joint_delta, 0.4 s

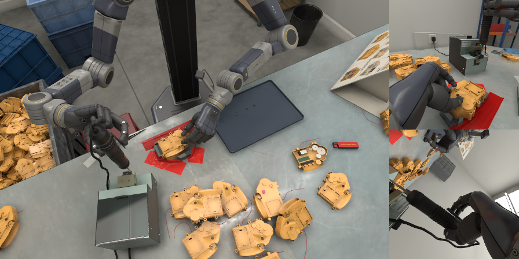R joints 57 40 -28 79 108 -80 -159, 579 -314 250, 96 28 7, -28 96 0, 39, tips 17 21 124, 23 75 126, 6 74 126, -10 43 57, -21 42 52. L joints 28 43 -88 88 24 -20 65, 503 -131 56, 5 -75 -66, -91 24 -34, 12, tips 15 -28 125, 15 -67 125, 6 -43 74, -10 -41 67, -21 -39 60. Torso joints 489. Base. Camera 883 -178 738, -50 11 -86, 28 96 -4

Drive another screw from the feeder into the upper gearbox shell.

R497504502487502498492484t497510498i500495499m500494498r500500500l500500499 L498496501495495501499506t495506500i500500501m500500500r500500500l500500500 B500500500
